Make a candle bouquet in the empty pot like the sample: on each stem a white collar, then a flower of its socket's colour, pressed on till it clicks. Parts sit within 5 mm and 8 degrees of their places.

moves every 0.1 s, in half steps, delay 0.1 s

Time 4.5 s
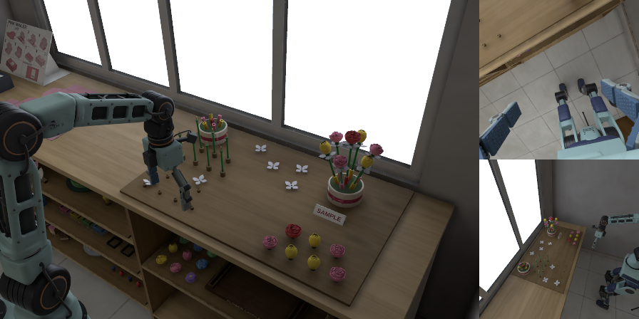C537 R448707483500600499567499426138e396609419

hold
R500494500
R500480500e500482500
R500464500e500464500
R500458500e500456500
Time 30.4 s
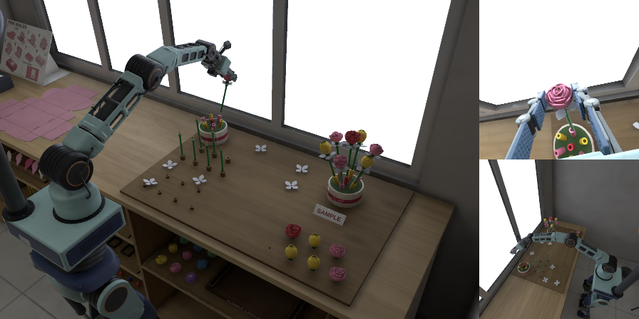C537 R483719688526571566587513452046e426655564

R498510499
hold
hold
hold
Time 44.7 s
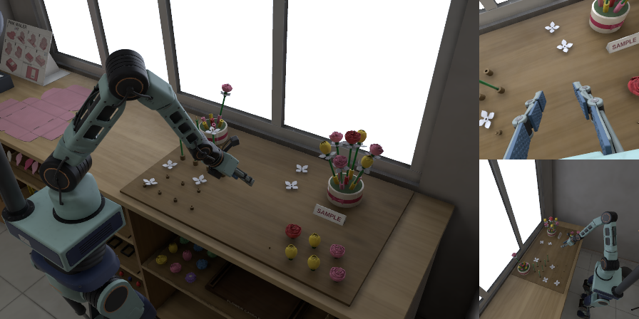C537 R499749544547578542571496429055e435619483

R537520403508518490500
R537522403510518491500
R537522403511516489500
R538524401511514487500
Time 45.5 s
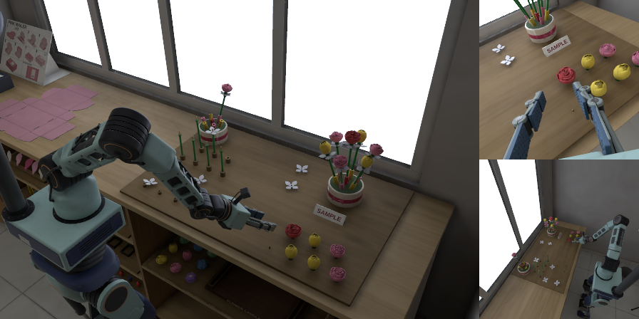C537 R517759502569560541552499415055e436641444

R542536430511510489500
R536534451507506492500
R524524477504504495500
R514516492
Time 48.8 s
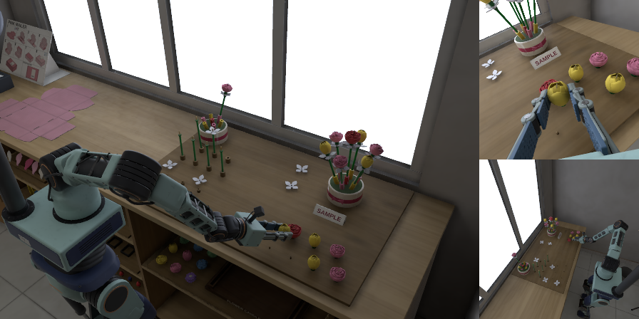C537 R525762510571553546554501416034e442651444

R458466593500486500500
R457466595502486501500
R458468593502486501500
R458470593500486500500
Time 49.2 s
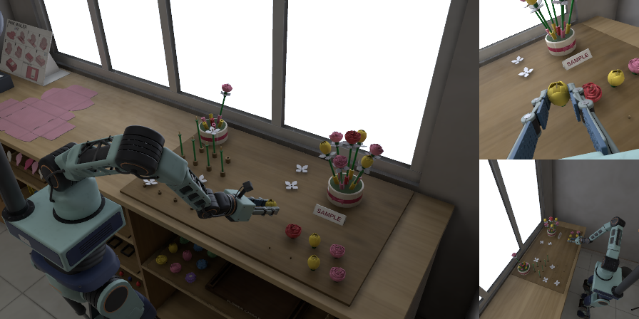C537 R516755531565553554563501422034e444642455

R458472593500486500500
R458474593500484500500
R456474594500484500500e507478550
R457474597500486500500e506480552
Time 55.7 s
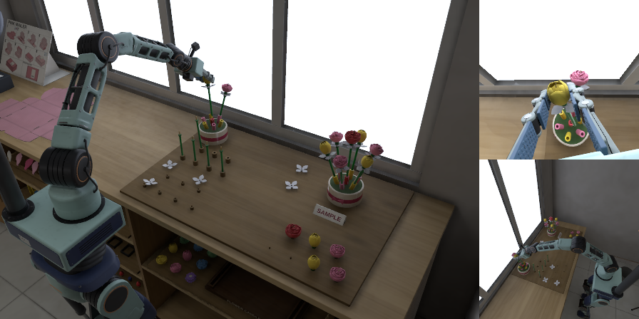C537 R460715683535569563592488462034e393637569

R492516578491504495500e485600563
R494528555493502495500e501586543
R500530528e506554524
R503524508
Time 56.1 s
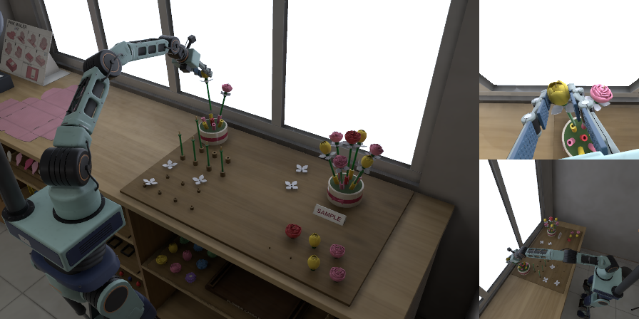C537 R459720696539572558590482461034e391655579

R503514497
hold
hold
hold
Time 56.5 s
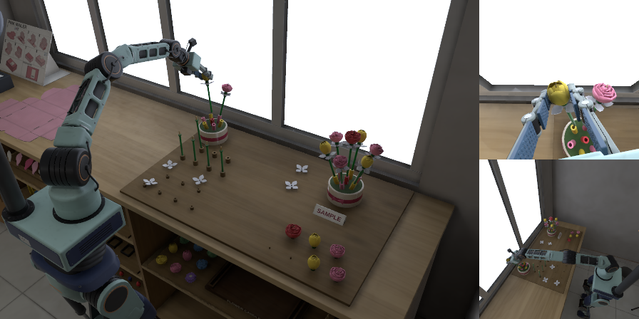C537 R459722696539571558590483461034e391655579

R500500500497500503500
R503500503492504510500
R506504502491506514500
R505508498
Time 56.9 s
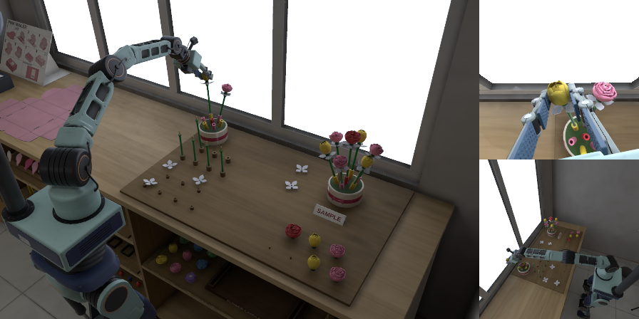C537 R460722696536577553590486459034e396661580

R501510496
R499508497
R499510497
R501514496
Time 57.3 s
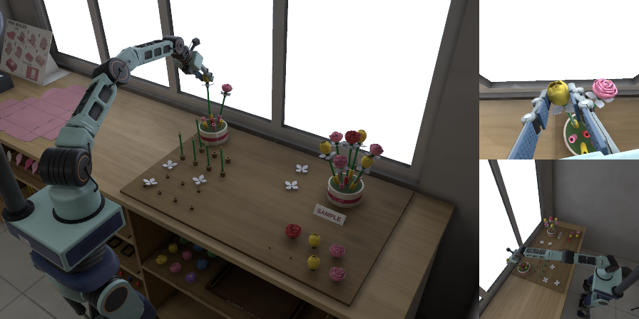C537 R460723696536576554590487459034e396660580

R500500500
hold
hold
hold
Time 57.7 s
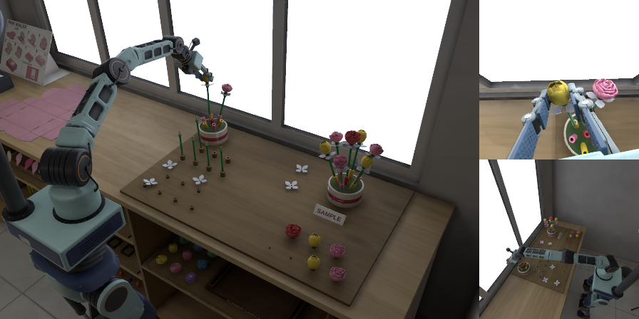C537 R460723696535577553590487459034e396661580

hold
hold
R502496501
R501492503
R499490502
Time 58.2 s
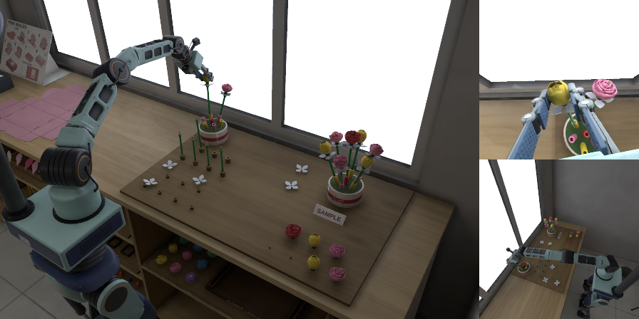C537 R460723696535577553590487459034e397661580

R499492504
R499494502
hold
hold
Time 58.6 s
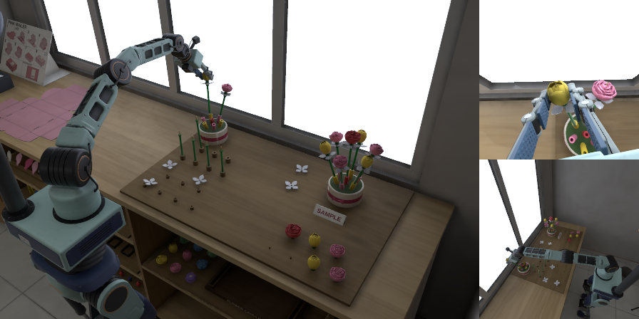C537 R460721696535577553590487459034e397661580

hold
hold
R497504501
R496506500
R498510499
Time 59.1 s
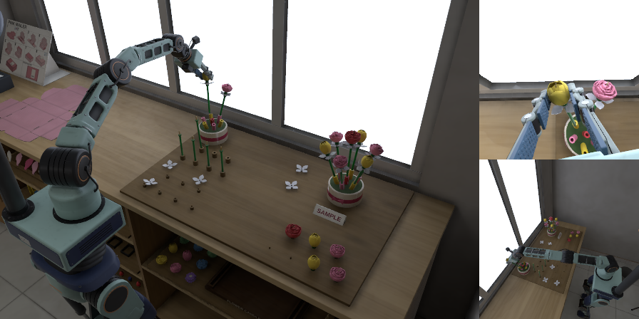C537 R459722696535577553590487459034e396661580

R501510498
R501510496
R500508496
R500500500
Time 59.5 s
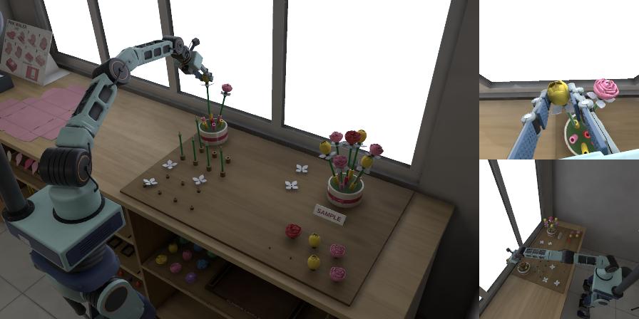C537 R459723696536576554590487459034e396660580

hold
hold
hold
hold
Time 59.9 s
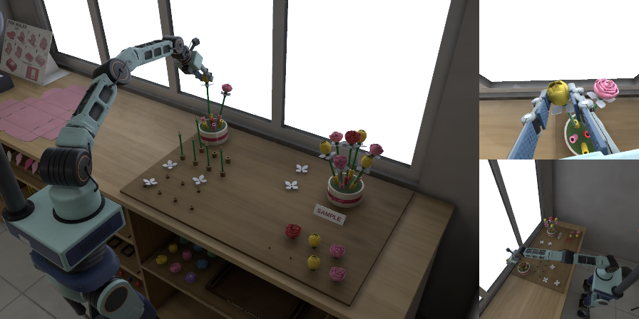C537 R459723696535577553590487459034e396661580

hold
R500496500
R499492502
R499490504
R499492502
R500496500
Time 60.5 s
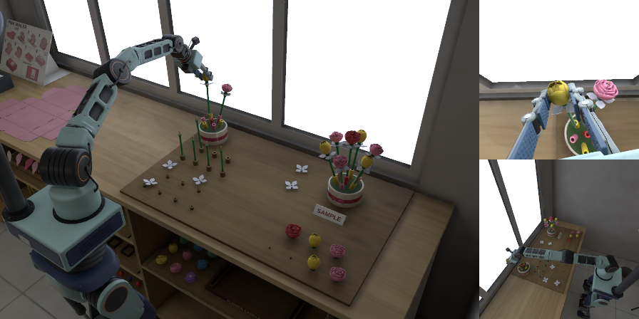C537 R459722696535577553590487459034e397661580

hold
R499498502
hold
R500500500
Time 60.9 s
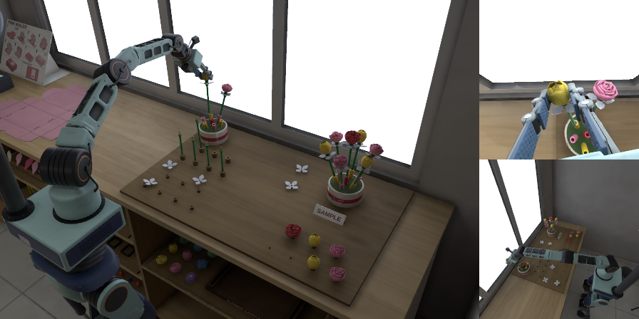C537 R459721696535577553590487459034e397662580

R500500500502500501500
R501500498509498499500
R502502494515496495500
R501504492
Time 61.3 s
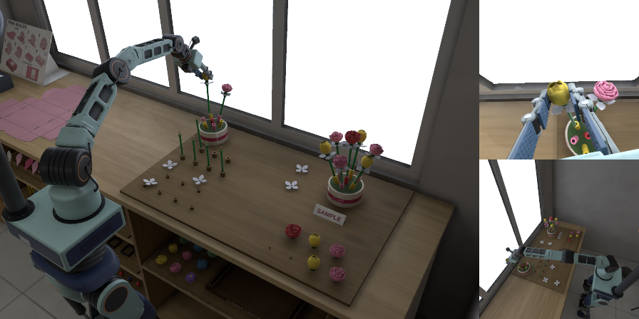C537 R459722696535574557591488460034e394656579

R500508494503500499500
R501512496
R501512496
R500510496
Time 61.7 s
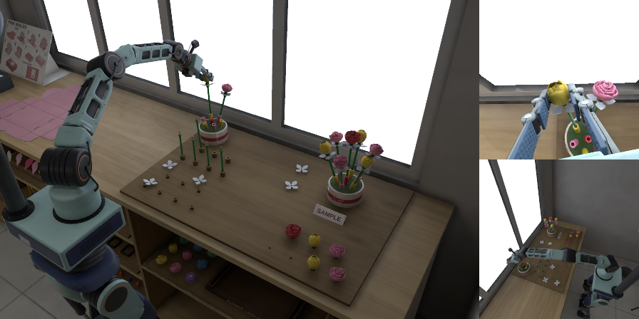C537 R460724695536572559591488460034e393654578

R500510496
R501510498
R501510496
R501512496
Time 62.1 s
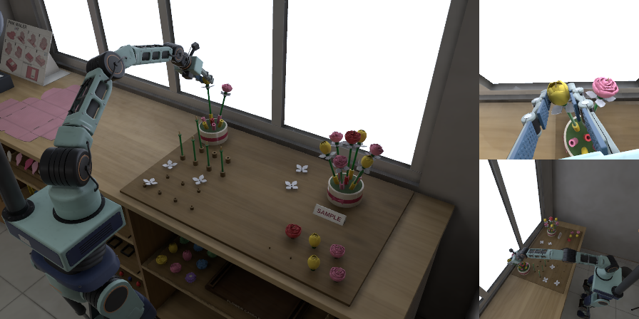C537 R460726694536572559591488460034e393654578

R501512496
R501510498
R501510498
R500510496
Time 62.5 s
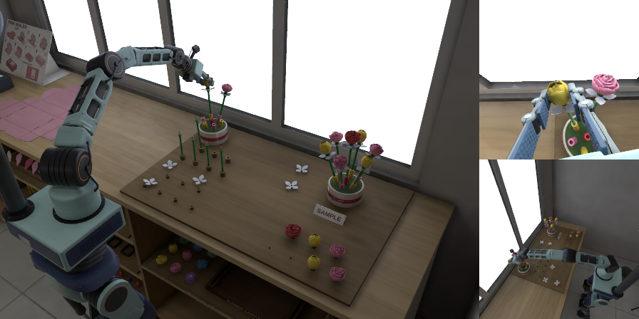C537 R460728693536572559591488460034e393654578

R500512496
R501510498
R501508498
R501504498
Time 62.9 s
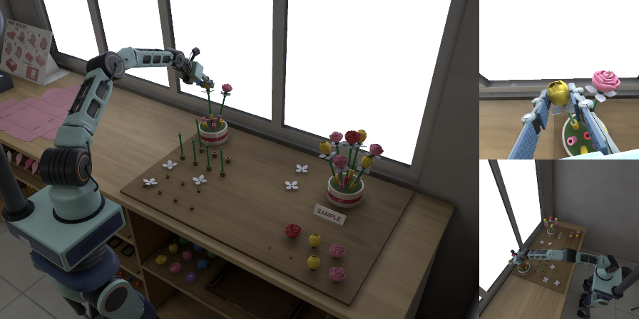C537 R460731693536572559591488460034e393654578

hold
hold
R500502500500500500517
hold
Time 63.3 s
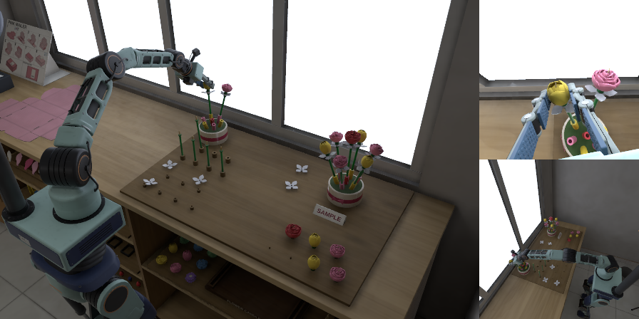C537 R460731692536572559591488460034e393654578

hold
hold
hold
R498492495
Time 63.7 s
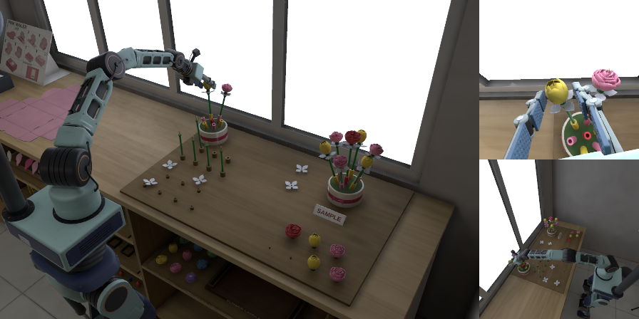C537 R460731692536572559591488460051e393654578

R493484489
R487472482
R488466476
R501468464500504500500
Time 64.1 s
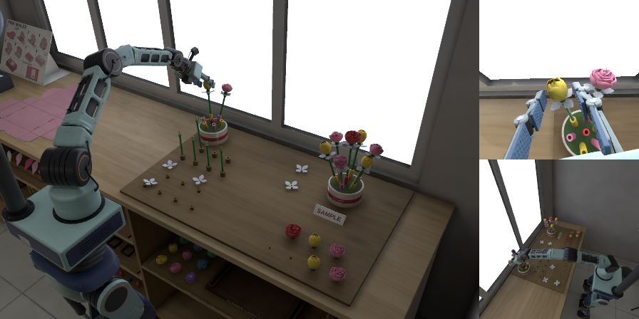C537 R458727690536572560591488460051e391647575

R517478449501506503526
R539496436501508503500
R560510427501510503500
R570522424501512503500
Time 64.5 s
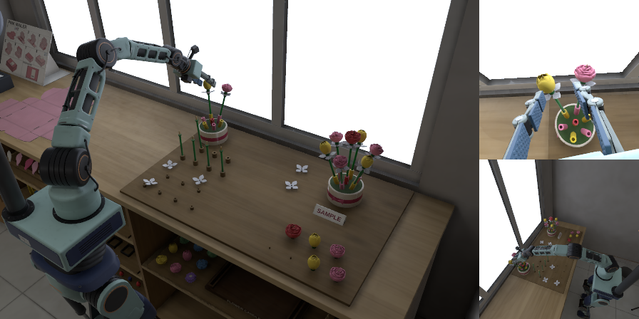C537 R465724675538572558588490455071e394637569

R573524425501514503500
R575528426501514503500
R575532426501512503500
R577534427501512503500
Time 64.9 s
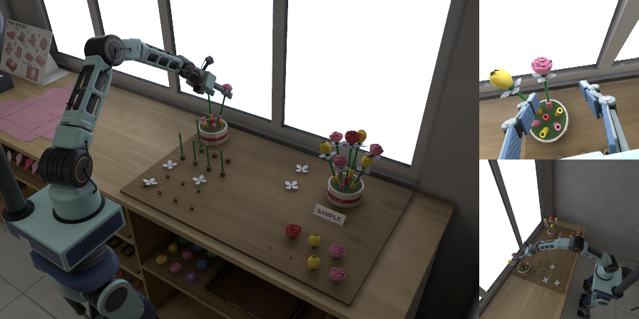C537 R479729661542571556584491447077e405634562

R575532432501512503500
R576536430501514503500
R576538430501514503500
R578538431501512503500
